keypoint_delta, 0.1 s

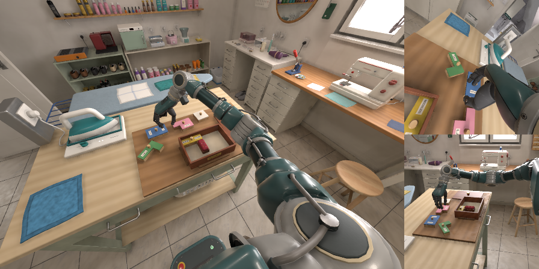R -171 455 473, 0 100 -3, -97 -1 -26, 35, tips 15 22 124, 24 72 126, 6 71 125, -10 40 65, -21 39 59. Base. Head -26 48. Camera 569, 0 75 66, 100 0 0

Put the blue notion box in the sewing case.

R441511518502500494499501514t500500500i500499500m500499500r500500500l501500500 B500500500
